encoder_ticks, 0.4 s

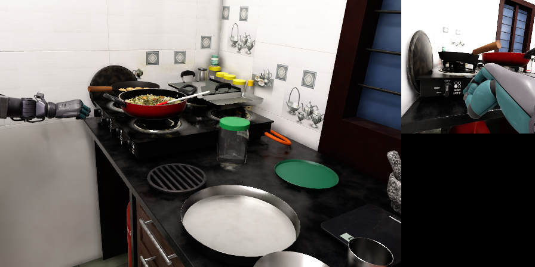R joints -45 72 40 81 34 -35, 605 425 894, 62 49 -62, 78 -33 53, 0, tips 22 45 80, 18 49 119, 6 36 87, -9 31 78, -19 32 71. Torso joints 614. Base. Camera 598 -943 1319, 33 87 -35, 94 -34 5
1531,2862,40,2968,2437,1645,0,22,45,80,18,49,119,6,36,87,-9,31,78,-19,32,71,614,0,0,2048

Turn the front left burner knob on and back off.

1532,2870,41,2965,2431,1642,0,21,46,80,18,49,119,6,36,87,-9,31,78,-19,32,71,614,0,0,2048
